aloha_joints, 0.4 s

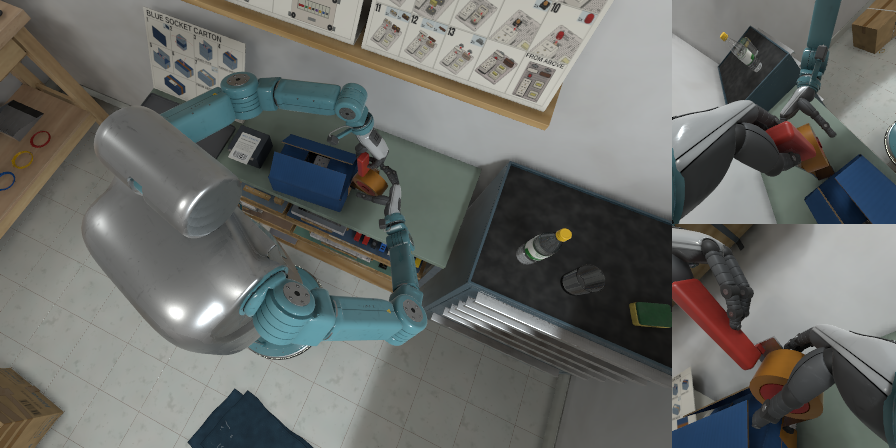R joints 44 41 -81 76 29 29 100, 491 -87 1034, -1 98 -21, 99 5 16, 96, tips 15 -12 123, 21 106 124, 4 106 125. L joints 78 4 -74 71 74 -75 -8, 486 -60 1137, -5 21 -98, -32 92 22, 11, tips 18 -31 124, 23 -62 126, 5 -52 121. Torso joints 477. Base. Camera 45 -369 2072, 24 24 -94, 69 -73 -1
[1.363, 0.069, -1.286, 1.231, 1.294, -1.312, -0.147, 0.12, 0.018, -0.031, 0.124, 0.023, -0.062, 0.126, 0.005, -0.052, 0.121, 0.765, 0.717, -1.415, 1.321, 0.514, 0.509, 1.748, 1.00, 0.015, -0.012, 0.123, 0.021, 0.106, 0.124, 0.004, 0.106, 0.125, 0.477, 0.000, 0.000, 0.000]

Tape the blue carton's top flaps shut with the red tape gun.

[1.368, 0.066, -1.287, 1.228, 1.295, -1.321, -0.145, 0.00, 0.023, -0.054, 0.116, 0.019, -0.034, 0.113, 0.005, -0.052, 0.121, 0.764, 0.718, -1.414, 1.323, 0.514, 0.508, 1.747, 0.82, 0.015, 0.002, 0.124, 0.021, 0.091, 0.125, 0.004, 0.095, 0.125, 0.477, 0.000, 0.000, 0.000]
